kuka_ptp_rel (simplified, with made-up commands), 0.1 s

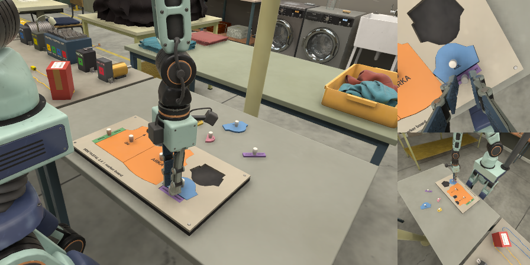R joints 39 36 1 138 -4 6 -15, 272 -192 41, 0 0 -100, -34 -94 0, 24. Torso joints 388. Base. Camera -113 -548 498, 68 51 -52, 63 -77 7

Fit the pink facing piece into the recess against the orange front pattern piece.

PTP_REL {A1 -1.42, A2 -0.96, A3 0.50, A4 -1.17, A5 -0.38, A6 2.15, A7 -0.21}
GRIP(49.0)
